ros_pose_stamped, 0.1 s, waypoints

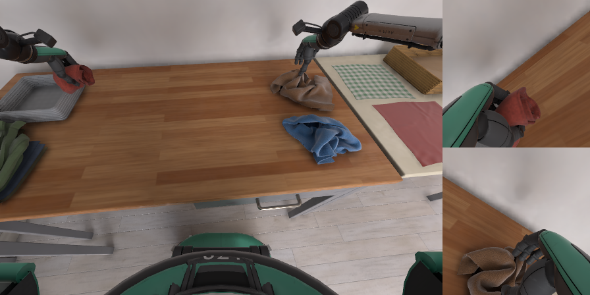R 730 -299 919, 8 -1 -100, 99 -8 9, 50, tips 15 15 125, 21 79 125, 4 79 125, -13 80 122, -28 82 110. L 622 486 931, 4 1 -100, -99 -10 -4, 12, tips 15 -39 122, 21 -65 125, 4 -67 124, -13 -63 122, -28 -64 109. Base. Head 0 49. Camera 138 0 1265, 55 0 -84, 0 -100 0
right_pose: {position: {x: 0.7296, y: -0.2987, z: 0.9193}, orientation: {x: 0.733, y: 0.679, z: 0.027, w: 0.033}}
right_gripper: {position: 0.0497}
right_thumb: {thumb_x: 0.0148, thumb_y: 0.0146, thumb_z: 0.1246}
right_index: {index_x: 0.0212, index_y: 0.0793, index_z: 0.1254}
right_middle: {middle_x: 0.0041, middle_y: 0.0793, middle_z: 0.1252}
right_ring: {ring_x: -0.0128, ring_y: 0.0798, ring_z: 0.1220}
right_little: {little_x: -0.0277, little_y: 0.0815, little_z: 0.1096}
left_pose: {position: {x: 0.6216, y: 0.4856, z: 0.9309}, orientation: {x: -0.741, y: 0.671, z: -0.012, w: 0.016}}
left_gripper: {position: 0.0124}
left_thumb: {thumb_x: 0.0153, thumb_y: -0.0387, thumb_z: 0.1223}
left_index: {index_x: 0.0210, index_y: -0.0654, index_z: 0.1247}
left_middle: {middle_x: 0.0037, middle_y: -0.0669, middle_z: 0.1243}
left_ring: {ring_x: -0.0127, ring_y: -0.0628, ring_z: 0.1217}
left_little: {little_x: -0.0276, little_y: -0.0644, little_z: 0.1093}
base: {forward: 0.0000, left: 0.0000, turn_left: 0.000}
head: {pan: -0.001, tilt: 0.850}

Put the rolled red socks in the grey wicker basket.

right_pose: {position: {x: 0.7297, y: -0.2990, z: 0.9189}, orientation: {x: 0.733, y: 0.679, z: 0.024, w: 0.035}}
right_gripper: {position: 0.0499}
right_thumb: {thumb_x: 0.0149, thumb_y: 0.0143, thumb_z: 0.1246}
right_index: {index_x: 0.0212, index_y: 0.0795, index_z: 0.1254}
right_ring: {ring_x: -0.0128, ring_y: 0.0800, ring_z: 0.1220}
right_little: {little_x: -0.0276, little_y: 0.0811, little_z: 0.1095}
left_pose: {position: {x: 0.6223, y: 0.4860, z: 0.9300}, orientation: {x: -0.741, y: 0.671, z: -0.010, w: 0.019}}
left_gripper: {position: 0.0000}
left_thumb: {thumb_x: 0.0160, thumb_y: -0.0449, thumb_z: 0.1200}
left_index: {index_x: 0.0206, index_y: -0.0599, index_z: 0.1238}
left_middle: {middle_x: 0.0038, middle_y: -0.0656, middle_z: 0.1241}
left_ring: {ring_x: -0.0127, ring_y: -0.0622, ring_z: 0.1216}
left_little: {little_x: -0.0276, little_y: -0.0647, little_z: 0.1093}
base: {forward: 0.0000, left: 0.0023, turn_left: 0.000}
head: {pan: -0.003, tilt: 0.848}
